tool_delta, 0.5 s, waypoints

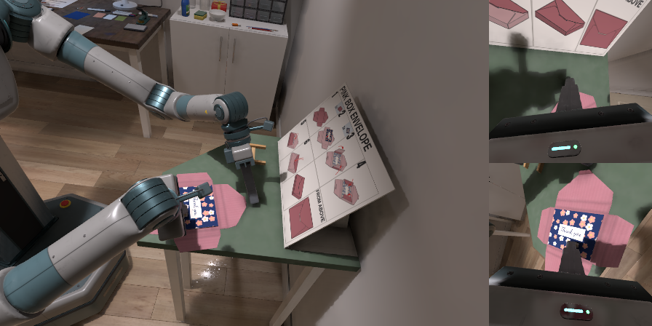R -90 588 410, 7 83 55, 28 51 -81, 0. L 100 588 464, 34 84 -41, 3 -45 -89, 0. Base. Camera 611, 9 70 71, 99 -12 0

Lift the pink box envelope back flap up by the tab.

R498503504499500500500 L493500504499500499501 B500500500
